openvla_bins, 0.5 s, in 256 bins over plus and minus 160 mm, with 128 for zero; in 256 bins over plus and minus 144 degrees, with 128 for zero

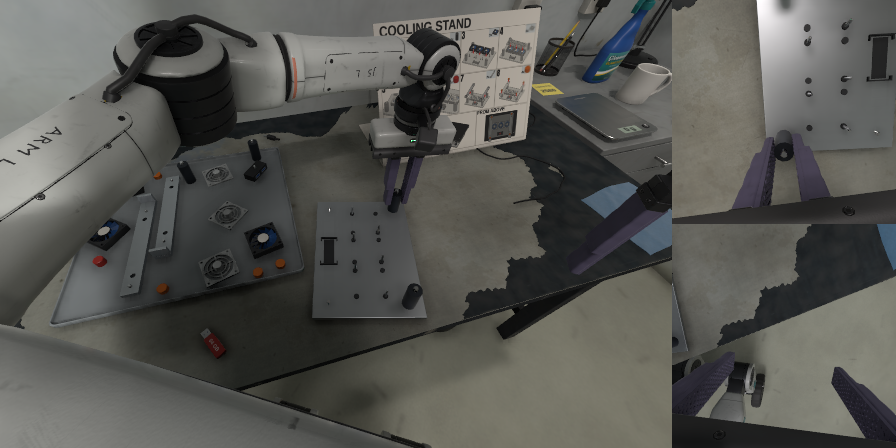R 366 59 336, 0 62 78, 97 20 -16, 128. L 122 -56 576, 0 62 78, -99 8 -7, 22. Base. Head 15 52. Camera 468, 0 -62 -78

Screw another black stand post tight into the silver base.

128 128 128 128 128 128 255 128 128 128 128 163 172 0 128 128 128 128 128
